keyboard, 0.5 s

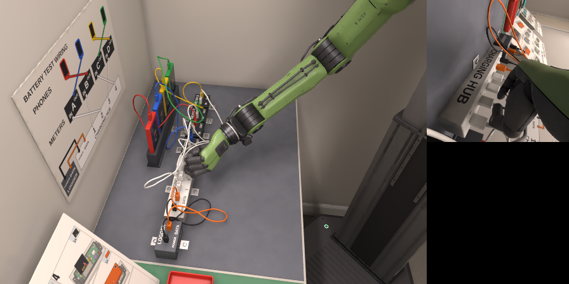R -83 759 636, -91 40 11, -12 0 -99, 3, tips 18 34 106, 18 60 108, 7 44 74, -10 40 65. Base. Camera 824, 0 73 69, 100 0 0

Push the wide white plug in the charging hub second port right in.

> d10 r2 s1 index 0 -1 0
